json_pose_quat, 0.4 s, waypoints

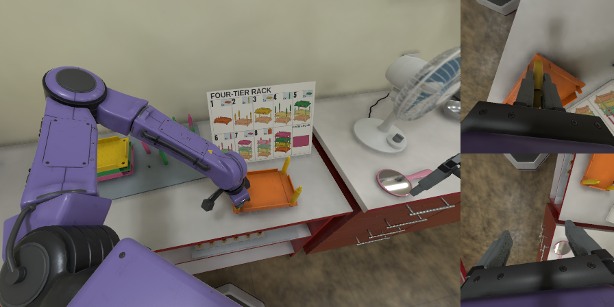R 400 -234 372, 0 0 -100, 56 83 0, 94. L 391 142 85, 15 -10 -98, 55 83 0, 17. Base. Head 27 51. Camera 118 34 692, 56 28 -78, 45 -89 0
{"right": {"position": [0.400, -0.234, 0.372], "rotation": [0.001, -0.295, -0.956, -0.001], "gripper": 0.094}, "left": {"position": [0.391, 0.142, 0.085], "rotation": [0.085, 0.287, 0.954, -0.025], "gripper": 0.017}, "base": [0.000, 0.000, 0.000], "head": [0.465, 0.891]}

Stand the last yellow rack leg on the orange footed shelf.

{"right": {"position": [0.401, -0.234, 0.372]}, "left": {"position": [0.391, 0.143, 0.084], "rotation": [0.083, 0.287, 0.954, -0.028], "gripper": 0.038}}
